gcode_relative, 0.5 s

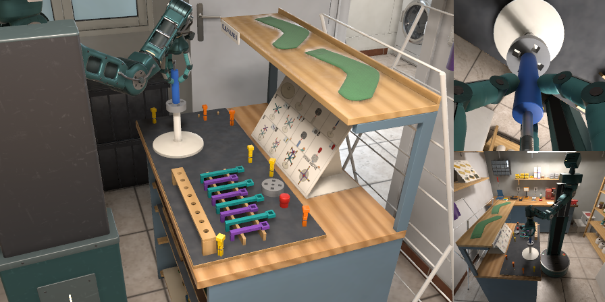R 457 -419 267, 0 0 -100, -100 -6 0, 20, tips 0 -20 152, 15 9 151, -15 9 151. Base. Camera -940 -52 834, 80 -32 -51, -36 -93 1

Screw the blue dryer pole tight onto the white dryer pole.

G91 G1 X0.1 Y0.1 Z0.2 A0.4 B0.1 C-35.0 S6.6
M100 (thumb) 0.0 -4.1 1.8
M100 (index) 6.4 3.8 3.1
M100 (middle) -7.8 4.7 3.7
